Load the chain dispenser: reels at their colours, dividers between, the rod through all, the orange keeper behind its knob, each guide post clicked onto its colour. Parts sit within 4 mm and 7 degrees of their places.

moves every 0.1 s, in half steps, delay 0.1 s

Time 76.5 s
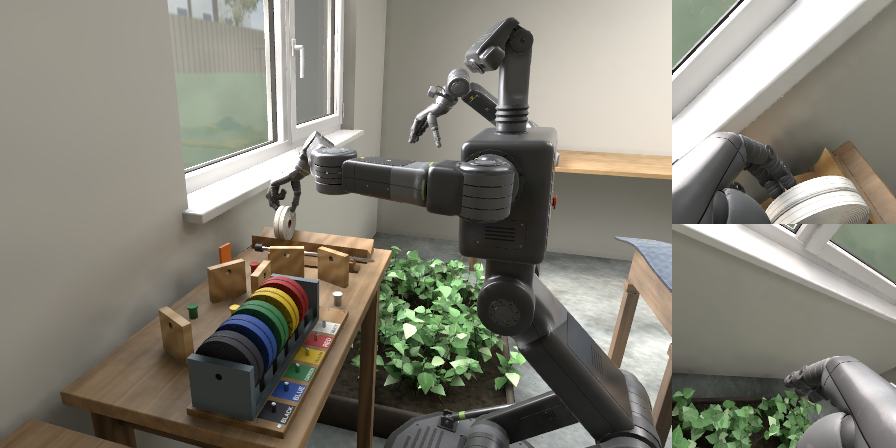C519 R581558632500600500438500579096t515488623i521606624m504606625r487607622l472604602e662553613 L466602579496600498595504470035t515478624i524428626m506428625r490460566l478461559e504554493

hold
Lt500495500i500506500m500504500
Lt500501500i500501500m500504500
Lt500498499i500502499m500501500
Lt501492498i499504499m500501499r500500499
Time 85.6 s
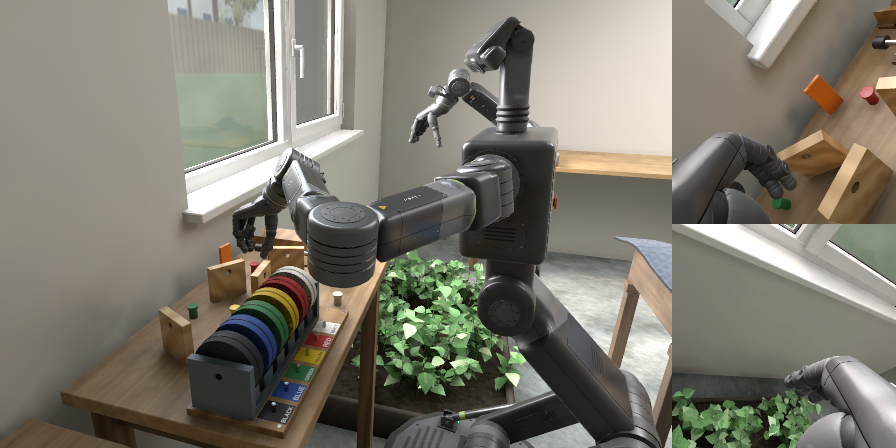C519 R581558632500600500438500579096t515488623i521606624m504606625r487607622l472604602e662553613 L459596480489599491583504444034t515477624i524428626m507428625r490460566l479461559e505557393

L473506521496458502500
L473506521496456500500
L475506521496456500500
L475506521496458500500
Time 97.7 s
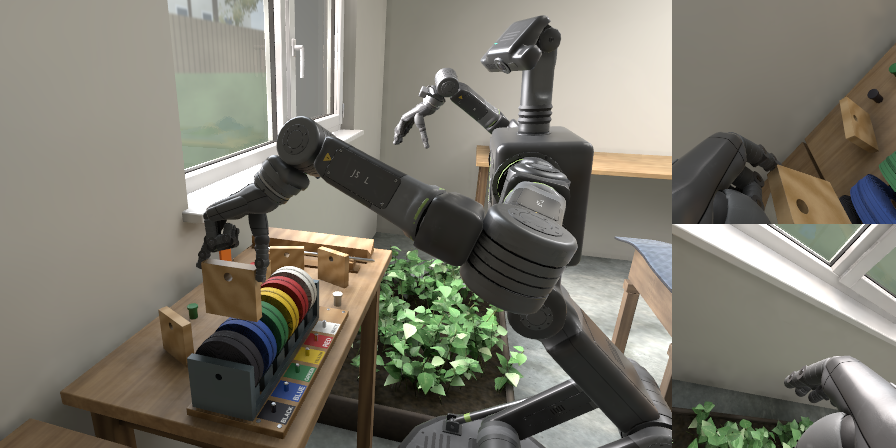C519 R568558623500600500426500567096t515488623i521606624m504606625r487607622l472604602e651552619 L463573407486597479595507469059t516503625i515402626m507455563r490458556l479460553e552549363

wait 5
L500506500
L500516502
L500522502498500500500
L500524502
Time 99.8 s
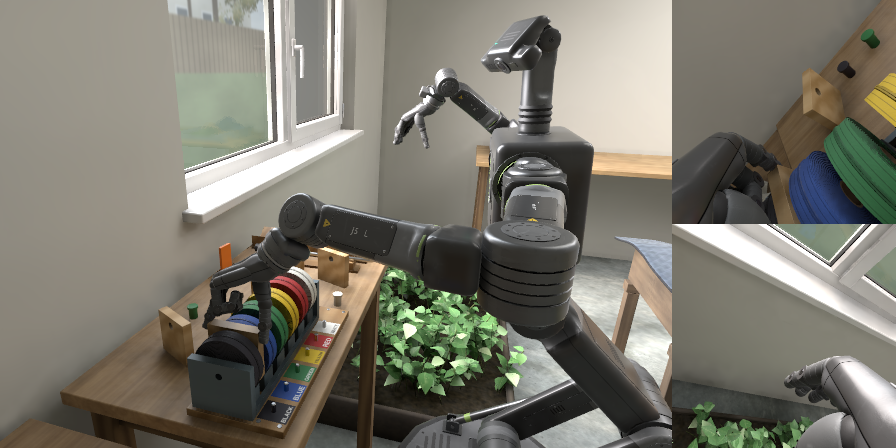C519 R568558623500600500426500567096t515488623i521606624m504606625r487607622l472604602e651552619 L463601407486597478595507469059t516502625i515402626m507455563r490457556l479462554e554552361

hold
L500500500
L498504498500502500500
L498506498
L498506500
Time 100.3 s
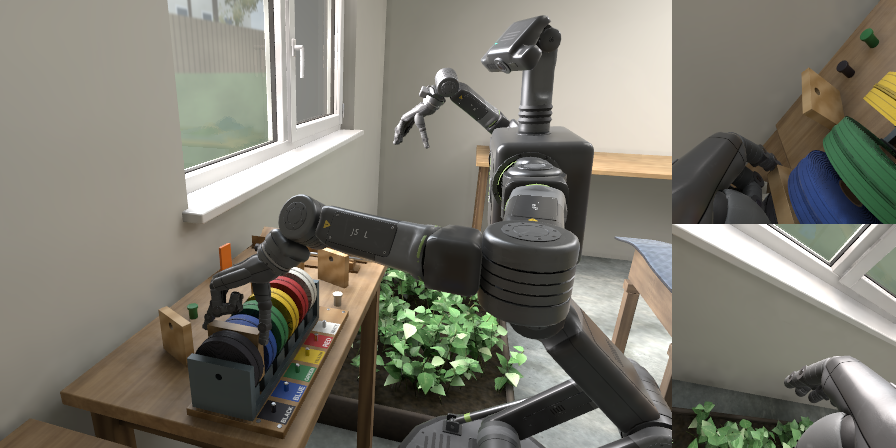C519 R568558623500600500426500567096t515488623i521606624m504606625r487607622l472604602e651552619 L463601407486597479595506468059t516502625i515402626m507455563r490457556l479462554e554552361

L500504502
L500506502
L500510500
L498500500
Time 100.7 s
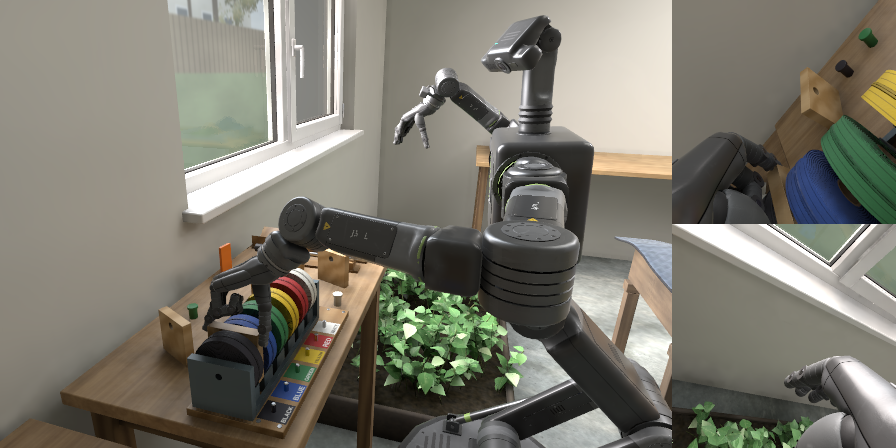C519 R568558623500600500426500567096t515488623i521606624m504606625r487607622l472604602e651552619 L463602407486597479595507468059t515502625i515402626m507455563r490457556l479462554e554552361

L498498498
hold
hold
hold
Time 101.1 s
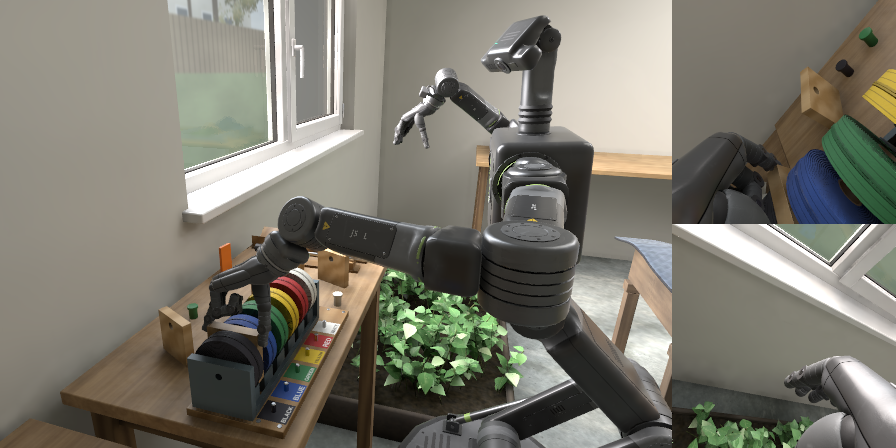C519 R568558623500600500426500567096t515488623i521606624m504606625r487607622l472604602e651552619 L463601407486597479595507468059t515502625i515402626m507455563r490457556l479462554e554552361

hold
L500496500
L500492500
hold
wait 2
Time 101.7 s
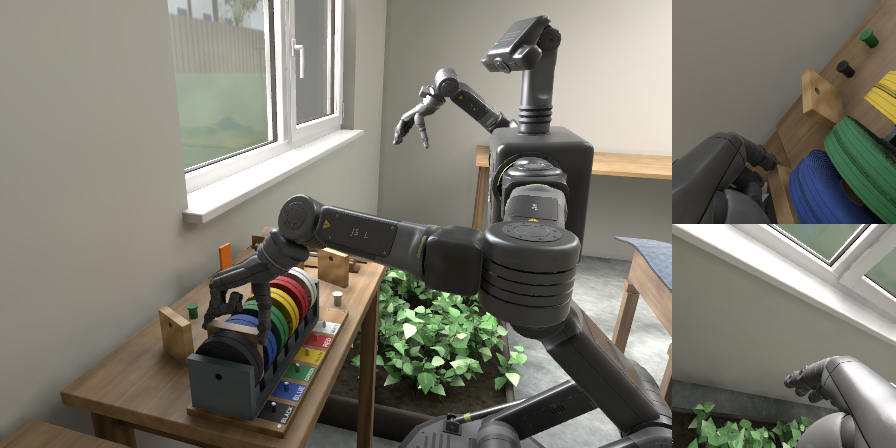C519 R568558623500600500426500567096t515488623i521606624m504606625r487607622l472604602e651552619 L463601407486597479595507468059t516502625i515402626m507455563r490457556l479462554e554552361

hold
L500500502
L500504502500498498500
L500506502
L500506500
L500506500
L500508500
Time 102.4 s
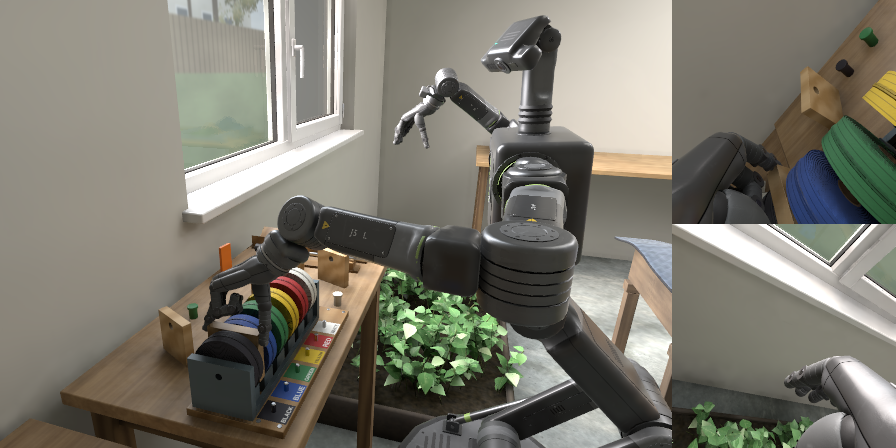C519 R568558623500600500426500567096t515488623i521606624m504606625r487607622l472604602e651552619 L463602407487597479595506469059t516502625i515402626m507455563r490457556l479462554e554552361

L500508500
L500510500
L500512502
L498510502
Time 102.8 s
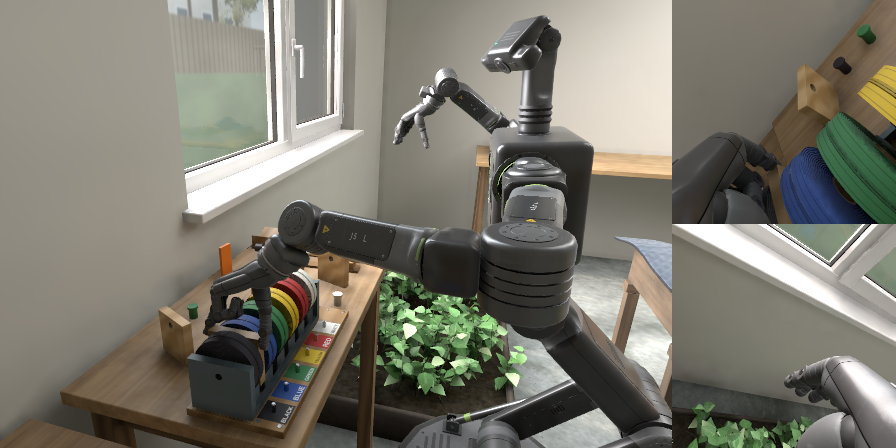C519 R568558623500600500426500567096t515488623i521606624m504606625r487607622l472604602e651552619 L463604407487597479595506469059t516502625i515402626m507455563r490457556l479462554e554553361

L498510500
L498510500
L500510500
L500510502
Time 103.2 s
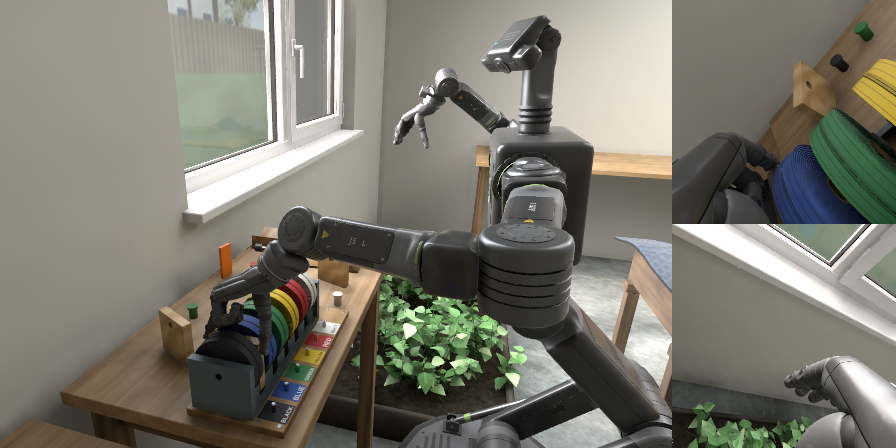C519 R568558623500600500426500567096t515488623i521606624m504606625r487607622l472604602e651552619 L463606407487597479595506469059t516502625i515402626m507455563r490457556l479462554e554553362

hold
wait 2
L500498500t501478501i501519502
Lt500493501i500506501
Lt500501500i500499500
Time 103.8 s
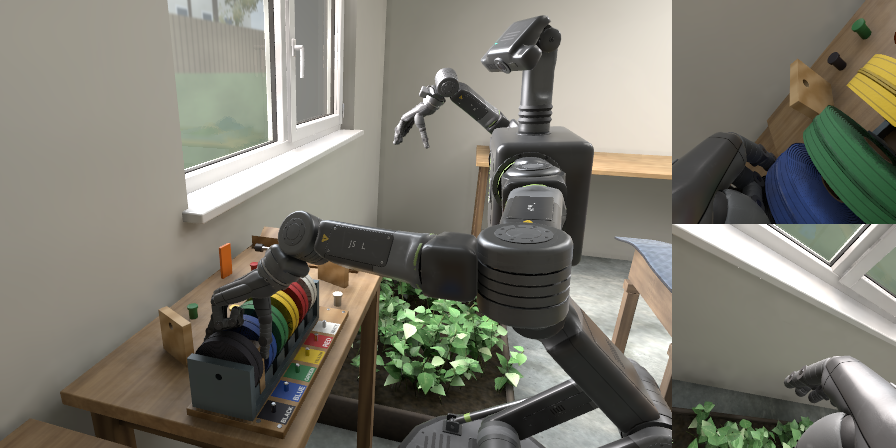C519 R568558623500600500426500567096t515488623i521606624m504606625r487607622l472604602e651552619 L463607407487597479595506469060t516503625i515401626m507455563r490457556l479462554e554553362

Lt500501500i500499500
Lt500501500i500499500
Lt500502500i500499500
L500498500t500506499i500496499m500501502r500501501l500500501
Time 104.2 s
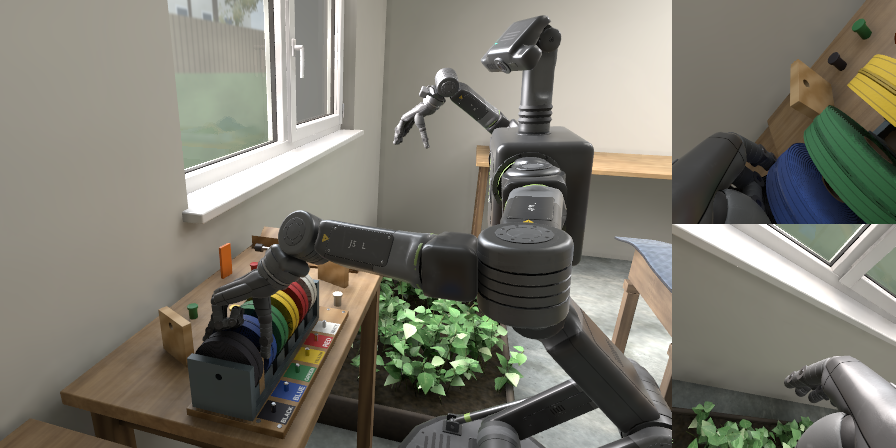C519 R568558623500600500426500567096t515488623i521606624m504606625r487607622l472604602e651552619 L463607407487597479595506469063t516505624i515399625m507455563r490457556l479462554e554553362

Lt500506499i500496499m500501505r500501502l500500503
Lt500505499m500502507r500502506
Lm500501507r500501504l500499503
Lm500500506r500503504l500499503
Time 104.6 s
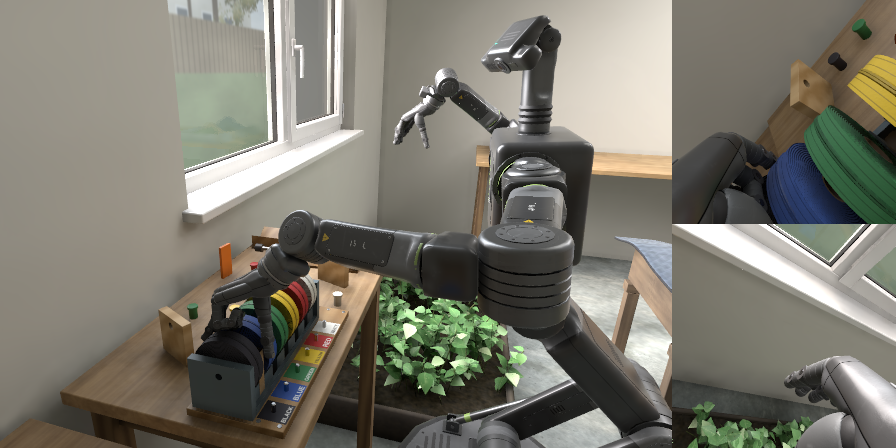C519 R568558623500600500426500567096t515488623i521606624m504606625r487607622l472604602e651552619 L463607407487597479595506469071t515512623i515396624m507457569r490459560l479462557e554553362

L498494500r500502503l500500502
L498474500r500501503l500500501
L495450503500502500500
L486424512500506500500i500498499m500500501r500500502
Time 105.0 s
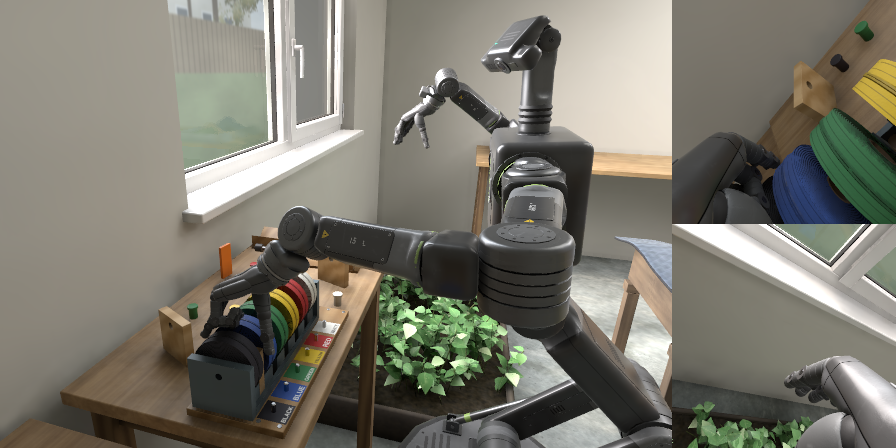C519 R568558623500600500426500567096t515488623i521606624m504606625r487607622l472604602e651552619 L463603407487597479595506469071t515512623i515396624m507456574r490461564l478461559e554553361

L470414524500512500500r500499502
L445434545500520500500
L425466562500528500500i500497499
L411496573500532500500
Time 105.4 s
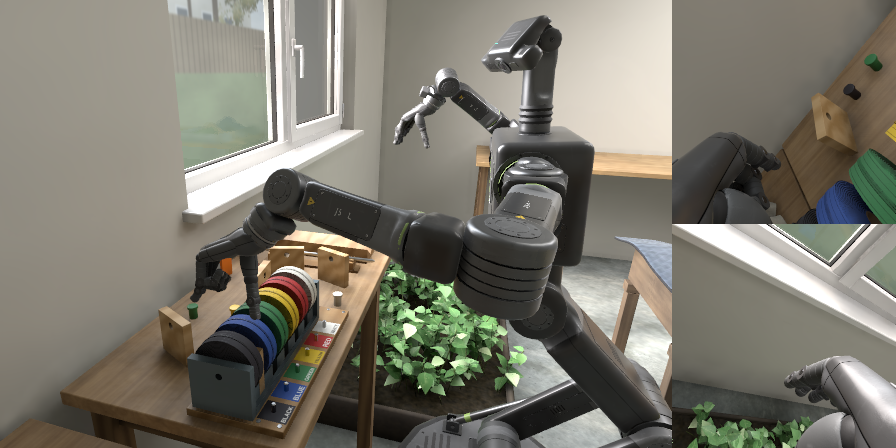C519 R568558623500600500426500567096t515488623i521606624m504606625r487607622l472604602e651552619 L456591413485597480591506460070t515512623i515398625m507457574r490460566l478461559e549552364

L407508574500532502500e419500560
L409514574502534502500e418500568
L411520573502532502500
L423540562500528502500
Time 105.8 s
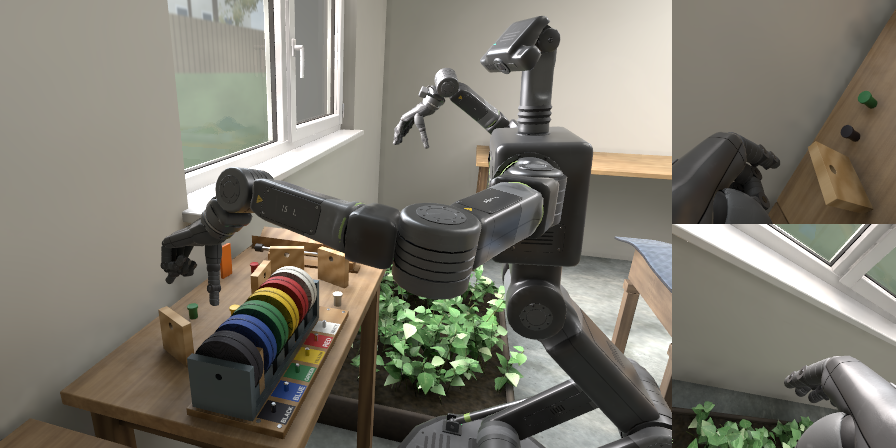C519 R568558623500600500426500567096t515488623i521606624m504606625r487607622l472604602e651553619 L438592428481597484580506441071t515512623i515396624m507457574r490460566l478461559e533552376

L439556548500522502500
L464562529500514502500
L484552512
L498530502
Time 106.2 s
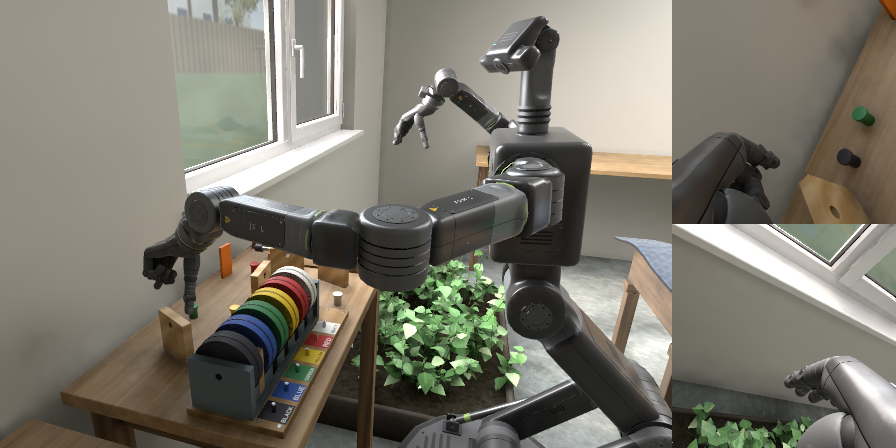C519 R568558624500600500426500567096t515488623i521606624m504606625r487607622l472604602e651553619 L428602437479597487572506431071t515512623i515396624m507456574r490460566l478461559e522556387

hold
hold
hold
hold
hold
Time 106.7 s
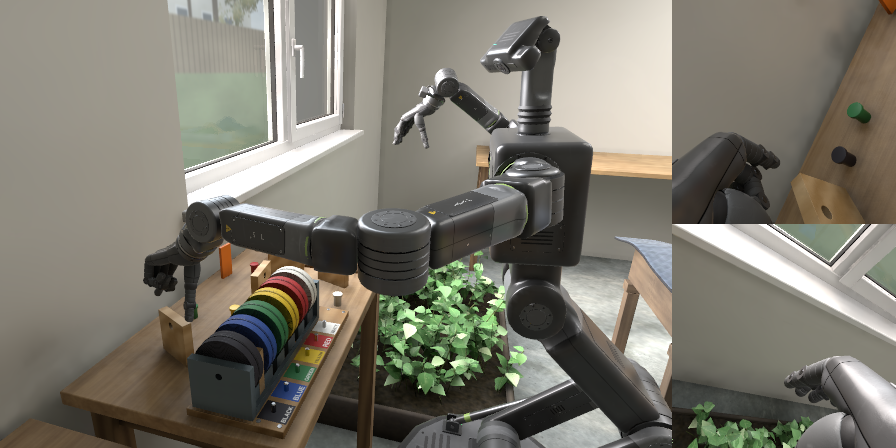C519 R568558624500600500426500567096t515488623i521606624m504606625r487607622l472604602e651553619 L427605437478597487572507431071t515512623i515396624m507457574r490460566l478461559e522558388

hold
hold
L502498498
hold
L500498498
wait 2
L502510500
L502528500
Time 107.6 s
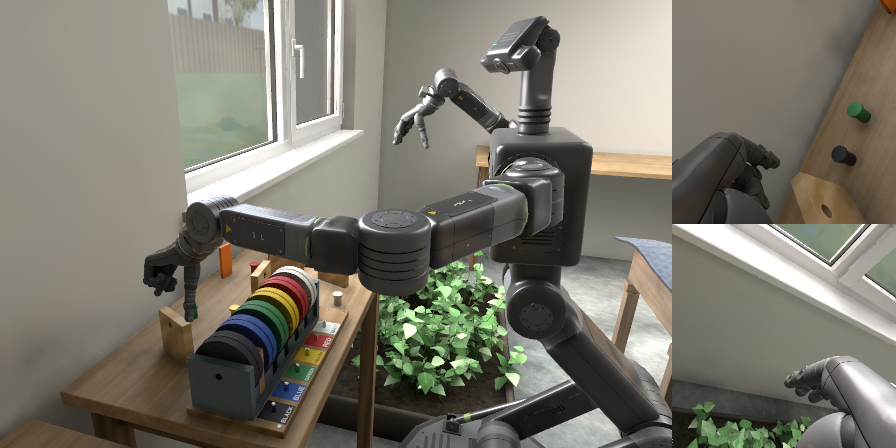C519 R568558624500600500426500567096t515488623i521606624m504606625r487607622l472604602e651553619 L428605436478597487572507431071t515512623i515396624m507457574r490460566l478461559e522558388

L502542498
L500542498
L500532498
hold
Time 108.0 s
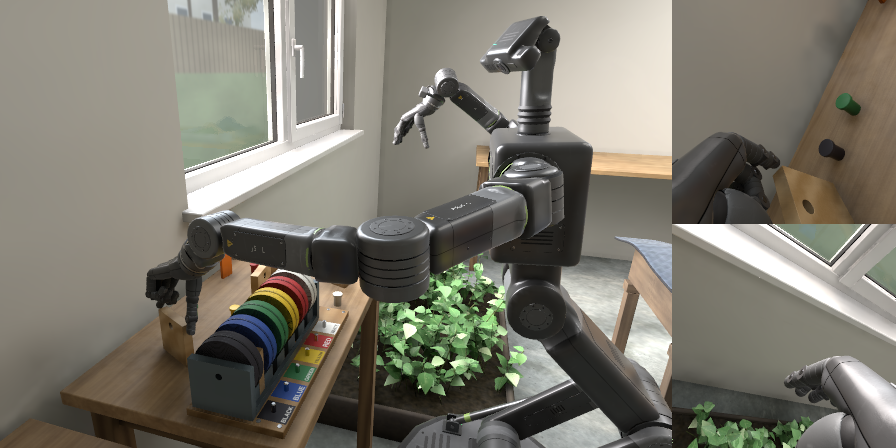C519 R568558623500600500426500567096t515488623i521606624m504606625r487607622l472604602e651553619 L428613436478597487572507431071t515512623i515396624m507456574r490460566l478461559e522560388

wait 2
Lt500497501i500503501
Lt500496501i500505501
Lt499496501i500501500
Lt499495500i500498499
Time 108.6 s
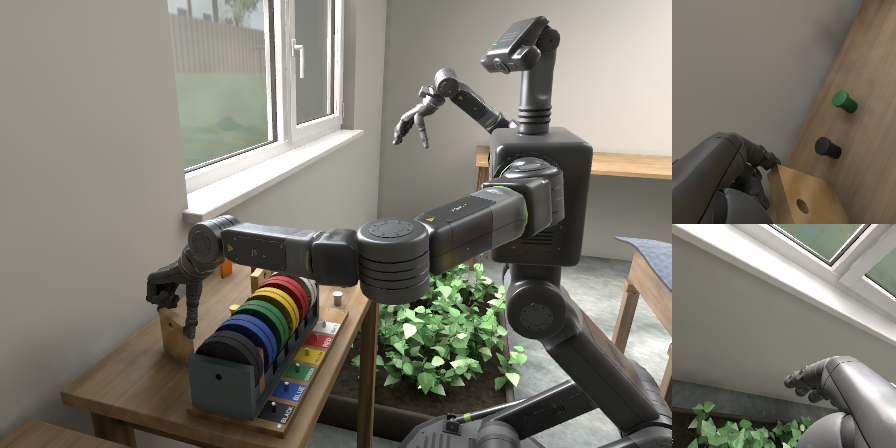C519 R568558624500600500426500567096t515488623i521606624m504606625r487607622l472604602e651553619 L428614436478597487572507431067t516510624i515399625m507457574r490460566l478461559e522561388

Lt500493502i500502501m500500499
Lt500488503i500509502m500500497r500500497l501499498
L500500500t501483503i501516503
Lm500500497r500500497l501499497
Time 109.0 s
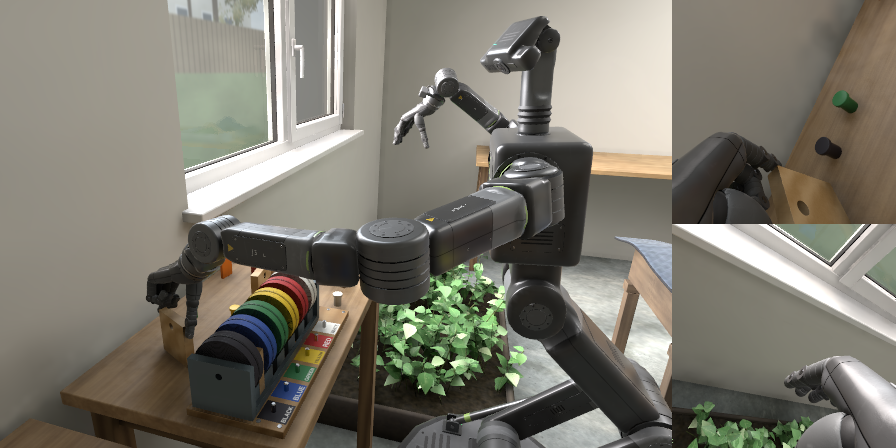C519 R568558623500600500426500567096t515488623i521606624m504606625r487607622l472604602e651553619 L428614436478597487572507431064t515507625i515401626m507456573r490460565l479461559e522561388

Lm500500497r500500497
Lm500500497r500500497l500500498
Lm500500497r500500497l500500498
hold
Li500515502m500500497r500500497l500499498
hold
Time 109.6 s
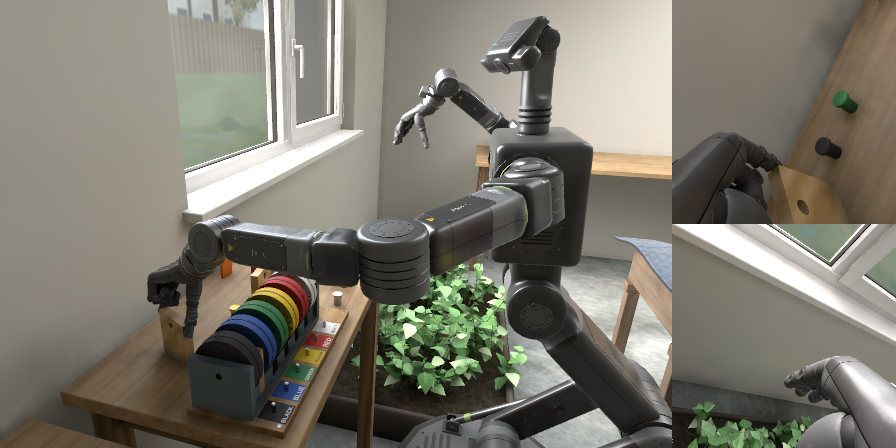C519 R568558623500600500426500567096t515488623i521606624m504606625r487607622l472604602e651553619 L428614436478597487572507431061t515505625i515402626m507456566r490460559l479459553e522561388

L500498500t501477503i501523503m500500497r500499498l500499498
L500496500t501474503i501525503m500499498l500499498
L500488500t501473501i501527502m500499498r499499499
L500482500r499499499
L500458500e503478496
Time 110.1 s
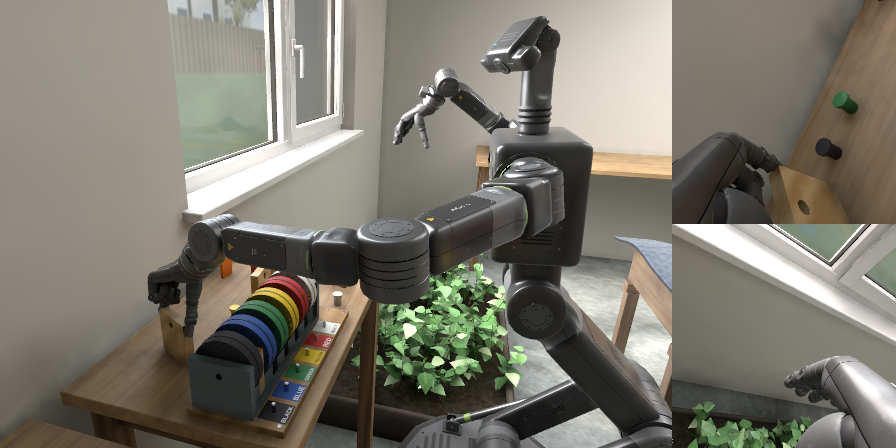C519 R568558623500600500426500567096t515488623i521606624m504606625r487607622l472604602e651553619 L428613436478597487572507431061t516504625i515403626m507455563r490459557l478458551e522561388

L500434498t501473502r500499499
L506406497500498500500
L515392494500494500500
L534388486500488500500
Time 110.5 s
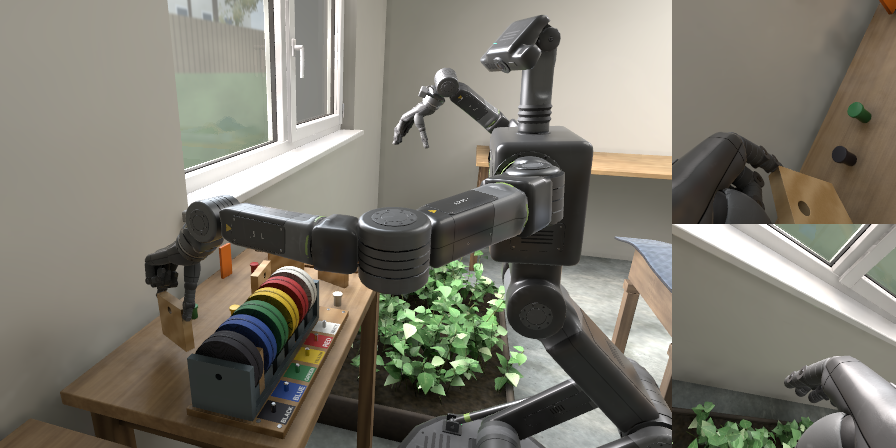C519 R568558623500600500426500567096t515488623i521606624m504606625r487607622l472604602e651552619 L428602436478597487572507431061t516505625i515404626m507455563r490458556l478458551e522556387

L554398477500482500500
L573416468500478500500
L586434461500472500500
L596446459500468498500e558480445
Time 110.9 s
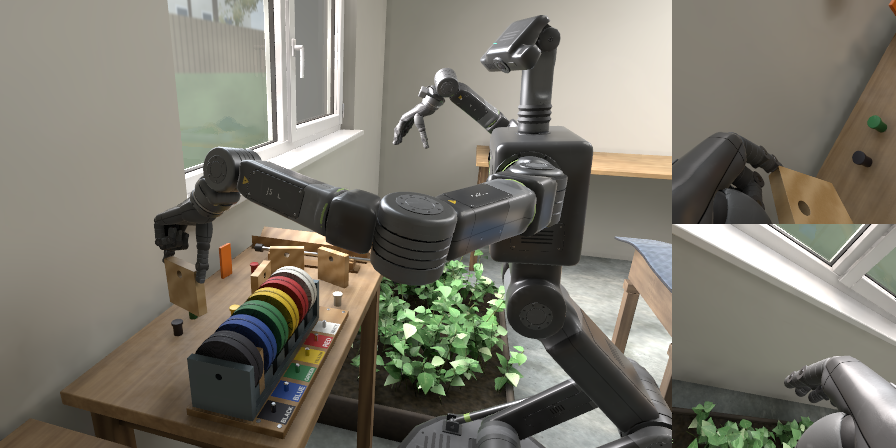C519 R568558624500600500426500567096t515488623i521606624m504606625r487607622l472604602e651552619 L437583432479597485579507439061t516505625i515404626m507455563r490458556l478458551e528550380

L601454457500466498500e564482444
L600462459500468498500
L596474459500468498500
L575496468500476498500
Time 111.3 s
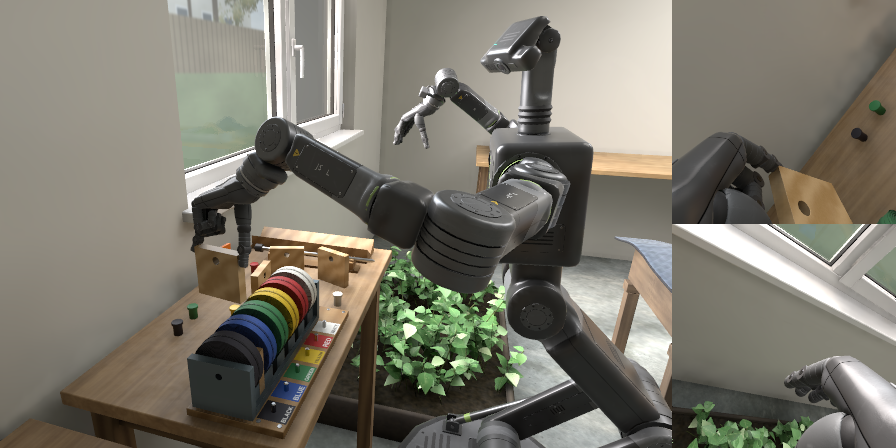C519 R568558623500600500426500567096t515488623i521606624m504606625r487607622l472604602e651553619 L456574424483597481590507457061t516505625i515404626m507455563r490458556l478458551e540547370

L545522480500484498500
L519532493
hold
hold
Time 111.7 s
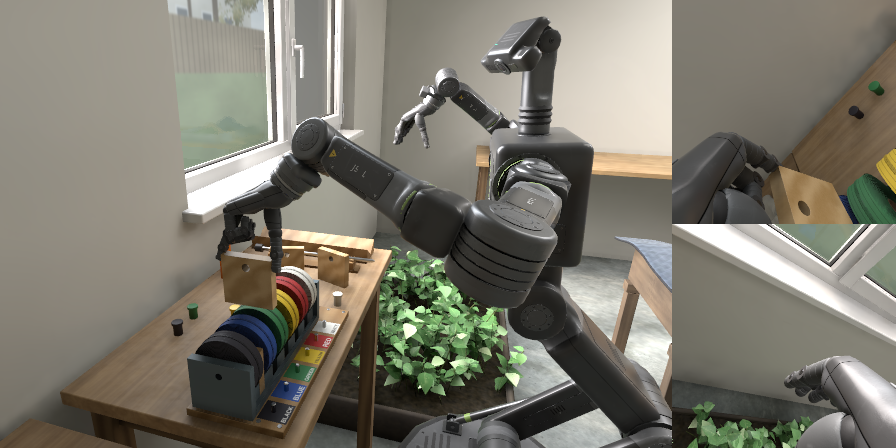C519 R568558623500600500426500567096t515488623i521606624m504606625r487607622l472604602e651553619 L467576420486597479595507469061t516505625i515404626m507455563r490458556l478458551e547549365

hold
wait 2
L498500500
hold
L496500501
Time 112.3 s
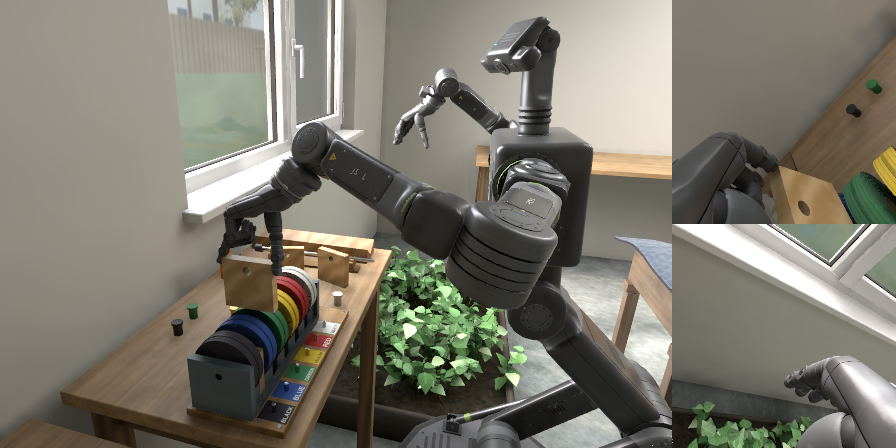C519 R568558623500600500426500567096t515488623i521606624m504606625r487607622l472604602e651553619 L467576420486597479595507469061t516505625i515404626m507455563r490458556l478458551e548549365

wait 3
Lt501471502r500499500l501502502
hold
hold
Ll501502502
